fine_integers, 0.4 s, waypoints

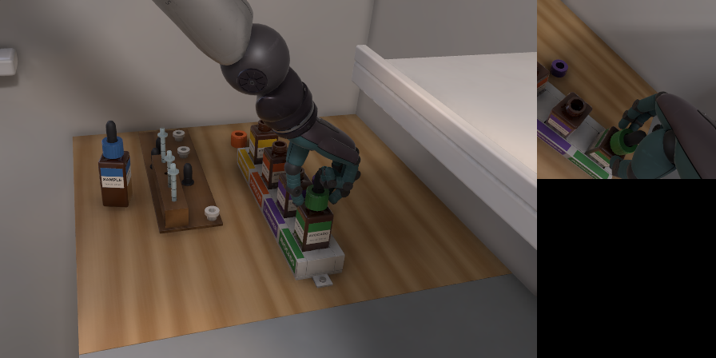R 487 -422 115, -2 1 -100, 86 -51 -2, 36, tips 15 21 124, 24 73 125, 6 72 125, -10 40 66, -21 39 60. Base. Camera -84 -709 534, 71 46 -53, 57 -82 7
48745,-42212,11500,-27174,-15465,233,3626,1527,2126,12399,2413,7262,12515,612,7241,12525,-978,3999,6606,-2101,3896,5992,0,0,0

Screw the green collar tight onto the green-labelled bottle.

48839,-42400,11860,-26481,-16794,55,2327,1536,2726,12397,2412,6548,12515,610,6361,12528,-985,4036,6536,-2079,3864,6012,-57,47,-3
